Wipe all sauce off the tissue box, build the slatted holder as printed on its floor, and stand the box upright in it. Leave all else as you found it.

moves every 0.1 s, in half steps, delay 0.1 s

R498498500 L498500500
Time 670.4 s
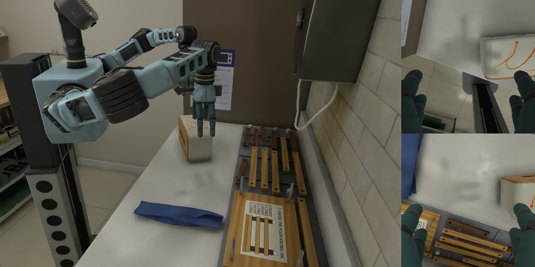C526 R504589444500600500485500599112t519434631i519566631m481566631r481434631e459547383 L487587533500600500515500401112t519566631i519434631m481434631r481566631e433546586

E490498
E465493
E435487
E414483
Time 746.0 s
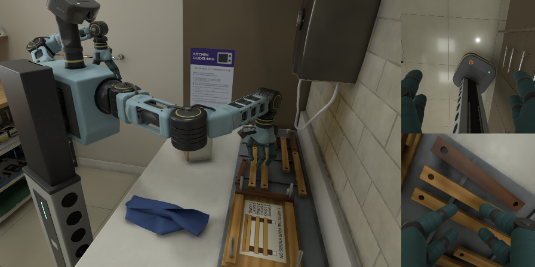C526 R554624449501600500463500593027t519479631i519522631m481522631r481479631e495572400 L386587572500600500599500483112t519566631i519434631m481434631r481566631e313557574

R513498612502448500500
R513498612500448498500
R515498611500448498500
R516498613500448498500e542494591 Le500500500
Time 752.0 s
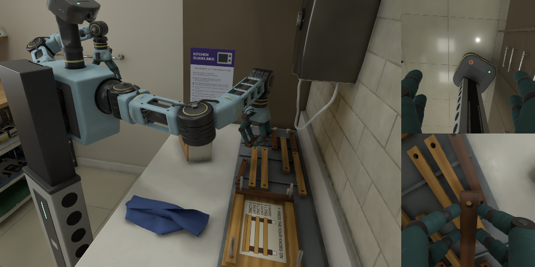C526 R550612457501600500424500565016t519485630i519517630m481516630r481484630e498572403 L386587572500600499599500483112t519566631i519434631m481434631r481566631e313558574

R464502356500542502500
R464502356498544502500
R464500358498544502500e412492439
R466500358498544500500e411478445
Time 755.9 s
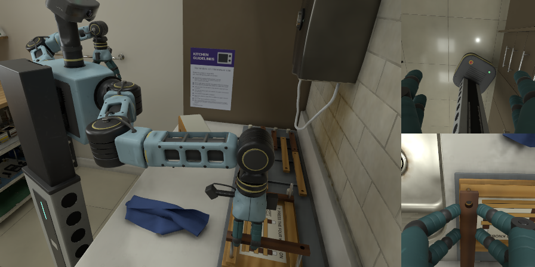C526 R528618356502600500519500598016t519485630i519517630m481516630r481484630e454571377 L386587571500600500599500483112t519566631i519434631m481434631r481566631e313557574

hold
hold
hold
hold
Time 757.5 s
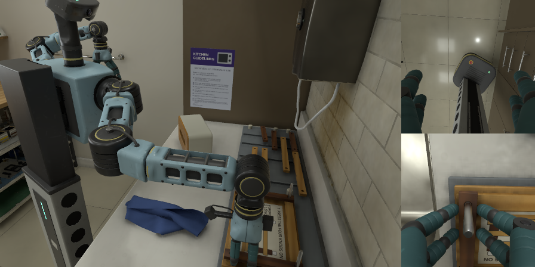C526 R528632356501600501519499598021t519481631i519519630m481519631r481480631e454576378 L385587572500600500599500483112t519566631i519434631m481434631r481566631e313557574

Ri500504501
R498496498
R498476498i500505502
R498450500i500505502
R499420506t500499500i500501501
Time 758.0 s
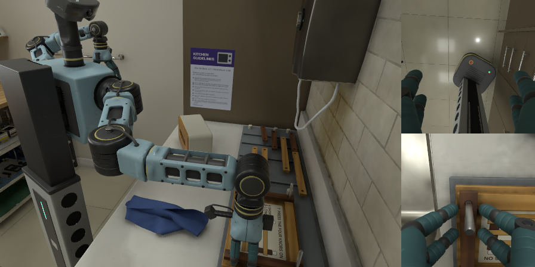C526 R528631356501600500519499598025t519480631i519522631m481521631r481479631e454576377 L386587571500600500599500483112t519566631i519434631m481434631r481566631e313557574

R503406514500498500500t500498500m500501500r500499500
R509422531500486500500
R516448548500474500500t500498500m500501500r500499500e509488502
R525474568500462500500m500501500r500499500e517498503
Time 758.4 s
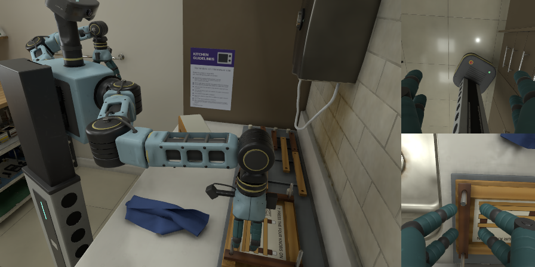C526 R528618359501600500515500599027t519479631i519522631m481521631r481479631e454571377 L385587571500600500599500483112t519566631i519434631m481434631r481566631e313557574

R531490581500454500500e521502504
R533496591500450500500e527502504
R534498593500450500500e530500506
R532498595500450500500e534500507
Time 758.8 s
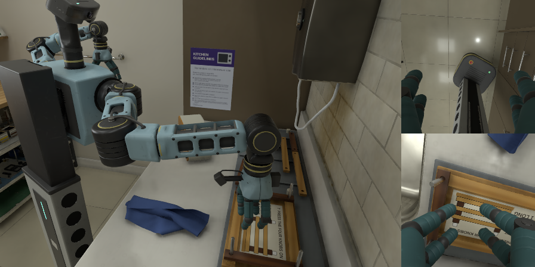C526 R533616371501600500491500600028t519478631i519522631m481522631r481478631e457570378 L386587571500600500599500483112t519566631i519434631m481434631r481566631e314558574

R532500595500450500500e537500509
R532500595500450500500e539500510
R534500595500450500500e546504513
R534500595500450500500
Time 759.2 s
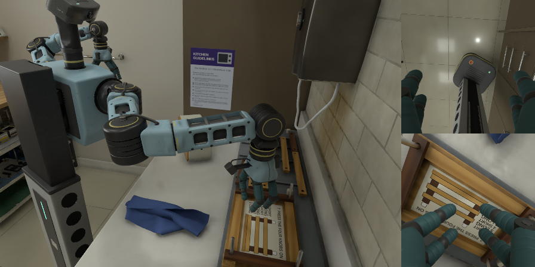C526 R539616387501600500463501593028t519478631i519522631m481522631r481478631e462570379 L386587571500600500599500483112t519566631i519434631m481434631r481566631e314558574

R534498595500450500500
R532498593502450500500
R532498593502450500500
R532500593500450500500
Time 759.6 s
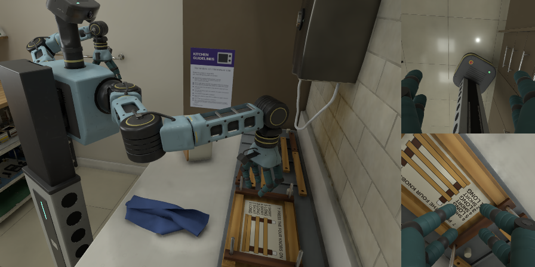C526 R545616402500600500439500579028t519478631i519522631m481522631r481478631e470570382 L386587571500600500599500483112t519566631i519434631m481434631r481566631e314557574

R532500595500450500500
R532498595500450500500e560506534
R532498595502450500500
R534498595502450500500
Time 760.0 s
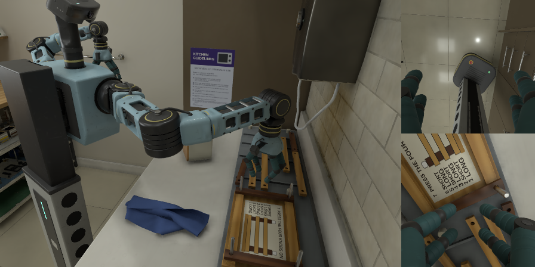C526 R550616417500600499420500559028t519478631i519522631m481522631r481478631e479570386 L386587572500600500599500483112t519566631i519434631m481434631r481566631e314558574

R532498593500450500500
R531500588500450500500
R527502580500452500500
R522516565502464500500
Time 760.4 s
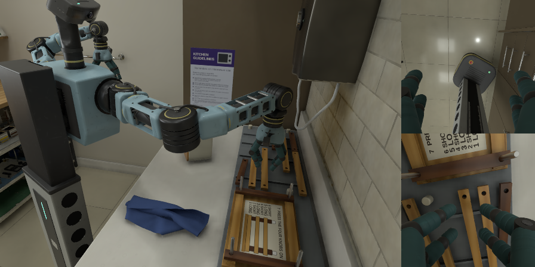C526 R556616432499600499406500535028t519478631i519522631m481522631r481478631e489570394 L386587572500600500599500483112t519566631i519434631m481434631r481566631e314558574

R514530548502476498500
R508544529
R503546514
R499534504
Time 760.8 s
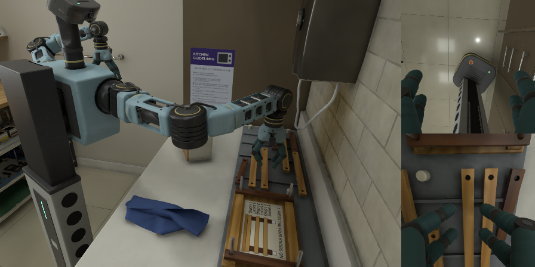C526 R559621440500600500402500522028t519478631i519522631m481522631r481478631e494571398 L386587572500600500599500483112t519566631i519434631m481434631r481566631e314558574

R498518500500500500500
hold
hold
hold
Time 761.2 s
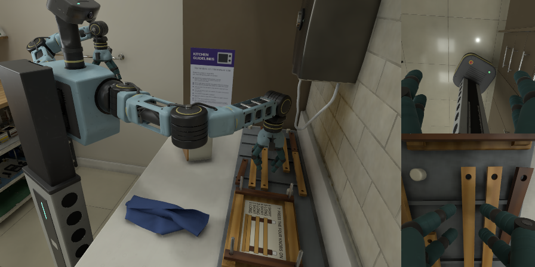C526 R559625440500600500402500521028t519478631i519522631m481522631r481478631e494571399 L386587572500600500599500483112t519566631i519434631m481434631r481566631e314558574

hold
hold
R496498499
hold
hold
R498498498
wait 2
R502504520
R507510542
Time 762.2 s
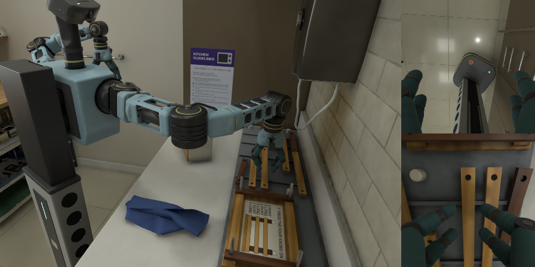C526 R559625440500600500402500522028t519478631i519522631m481522631r481478631e494571399 L386587572500600500599500483112t519566631i519434631m481434631r481566631e314558574

R514518565
R516520574
R515522570
R510520557
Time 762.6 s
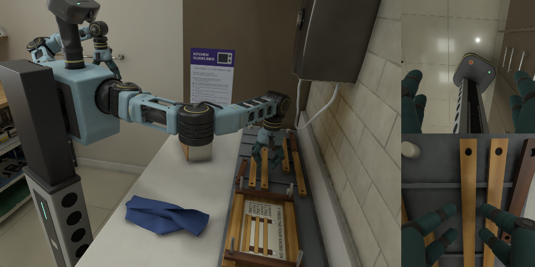C526 R561628450499600500402500521028t519478631i519522631m481522631r481478631e499572404 L386587572500600500599500483112t519566631i519434631m481434631r481566631e314558574

R505522536
R502524520
R502526508
R502524502
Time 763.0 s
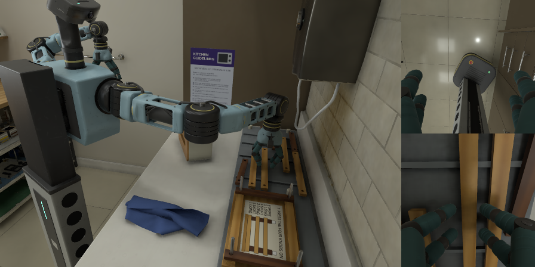C526 R563632456500600500402500522028t519478631i519522631m481522631r481478631e502573409 L386587572500600500599500483112t519566631i519434631m481434631r481566631e313558574

R506518499
R508512498
R505508497
hold
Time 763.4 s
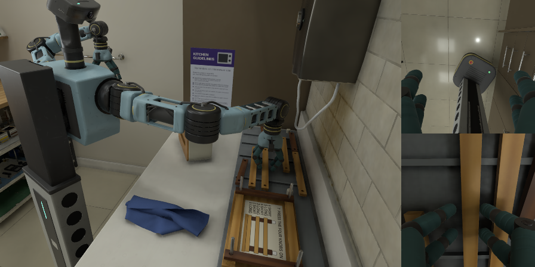C526 R564635456500600500402500522028t519478631i519522631m481522631r481478631e503573410 L386587572500600500599500483112t519566631i519434631m481434631r481566631e313558574

R500500498
Rt500505500i500495500m500496500r500505500
hold
Ri500495500m500496500
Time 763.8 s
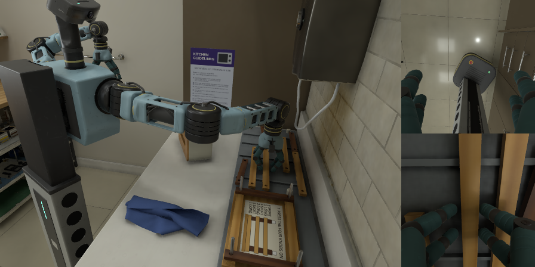C526 R564635456500600500402500522024t519480631i519520631m481521631r481480631e503574410 L386587572500600500599500483112t519566631i519434631m481434631r481566631e313558574

Ri500499500m500498500r500501500
Rt500509497i500486495m500487495r500514495
Rt500518492i500473486m500474487r500527487
Rt500523488i500465479m500467481r500534480
Rt500521490i500467481m500469483r500532482
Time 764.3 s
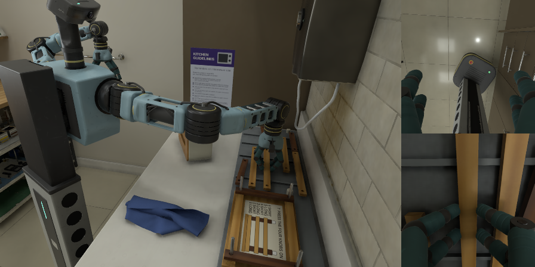C526 R564635456500600500402500522016t519484630i519516630m481516630r481484630e503574410 L386587572500600500599500483112t519566631i519434631m481434631r481566631e314558574

Rr500531482
Rm500468482r500532482
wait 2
R494486489
R484472475
R470452453
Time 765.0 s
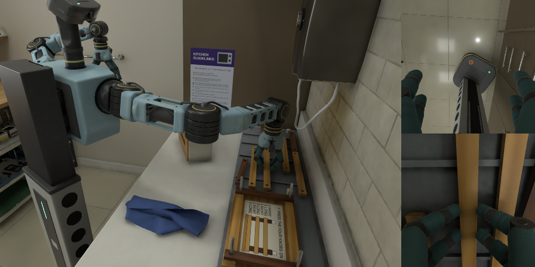C526 R564635455500600500402500522015t519485630i519516630m481516630r481485630e503574410 L386587572500600500599500483112t519566631i519434631m481434631r481566631e313558574

R451436433
R440426419e441486424
R434424408e431490425
R434432399e426496428
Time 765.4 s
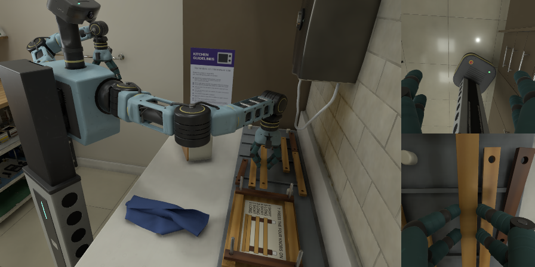C526 R557625445501600500402501522015t519485630i519516630m481516630r481485630e496571401 L386587571500600500599500483112t519566631i519434631m481434631r481566631e313558574

R437442393e421496433
R439456384e417498438
R442466379e412498443
R445478373e416502450
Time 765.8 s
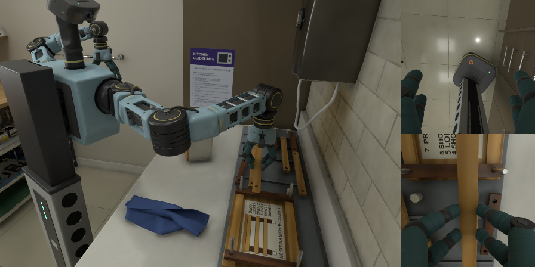C526 R548616427501600500402501522015t519485630i519516630m481516630r481485630e484570389 L386587572500600499599500483112t519566631i519434631m481434631r481566631e314558574

R448486370
R446492370
R441498373
R437502383e415504473
